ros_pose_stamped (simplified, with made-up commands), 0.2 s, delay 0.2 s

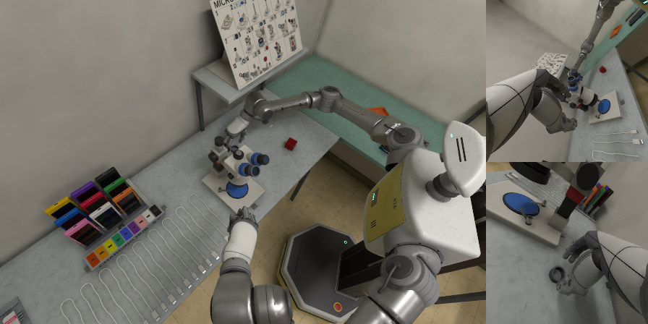R 725 -204 50, 1 2 -100, 55 83 3, 53, tips 13 16 134, 26 85 135, 7 85 135, -11 44 71. L 547 278 339, 37 -40 -84, 6 91 -41, 48, tips 13 -19 134, 25 -83 135, 7 -83 135, -11 -44 71. Base. Camera 501 491 995, 13 -54 -83, -94 -34 7
right_pose: {position: {x: 0.7247, y: -0.2044, z: 0.0498}, orientation: {x: 0.289, y: 0.957, z: 0.013, w: 0.004}}
right_gripper: {position: 0.0527}
right_thumb: {thumb_x: 0.0130, thumb_y: 0.0165, thumb_z: 0.1339}
right_index: {index_x: 0.0255, index_y: 0.0853, index_z: 0.1353}
right_middle: {middle_x: 0.0066, middle_y: 0.0854, middle_z: 0.1352}
right_ring: {ring_x: -0.0107, ring_y: 0.0437, ring_z: 0.0713}
left_pose: {position: {x: 0.5474, y: 0.2784, z: 0.3394}, orientation: {x: -0.013, y: 0.958, z: -0.213, w: 0.192}}
left_gripper: {position: 0.0476}
left_thumb: {thumb_x: 0.0134, thumb_y: -0.0190, thumb_z: 0.1338}
left_index: {index_x: 0.0252, index_y: -0.0830, index_z: 0.1350}
left_middle: {middle_x: 0.0069, middle_y: -0.0826, middle_z: 0.1352}
left_ring: {ring_x: -0.0106, ring_y: -0.0436, ring_z: 0.0712}
base: {forward: 0.0000, left: 0.0000, turn_left: 0.000}

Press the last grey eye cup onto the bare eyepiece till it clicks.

right_pose: {position: {x: 0.7251, y: -0.2030, z: 0.0242}, orientation: {x: 0.289, y: 0.957, z: 0.013, w: 0.004}}
right_gripper: {position: 0.0412}
right_thumb: {thumb_x: 0.0140, thumb_y: 0.0241, thumb_z: 0.1339}
right_index: {index_x: 0.0255, index_y: 0.0786, index_z: 0.1353}
right_middle: {middle_x: 0.0066, middle_y: 0.0789, middle_z: 0.1352}
right_ring: {ring_x: -0.0106, ring_y: 0.0437, ring_z: 0.0706}
left_pose: {position: {x: 0.5476, y: 0.2784, z: 0.3393}, orientation: {x: -0.013, y: 0.958, z: -0.212, w: 0.192}}
left_gripper: {position: 0.0474}
left_thumb: {thumb_x: 0.0131, thumb_y: -0.0183, thumb_z: 0.1338}
left_middle: {middle_x: 0.0069, middle_y: -0.0818, middle_z: 0.1351}
left_ring: {ring_x: -0.0105, ring_y: -0.0436, ring_z: 0.0713}
base: {forward: 0.0001, left: 0.0001, turn_left: 0.000}
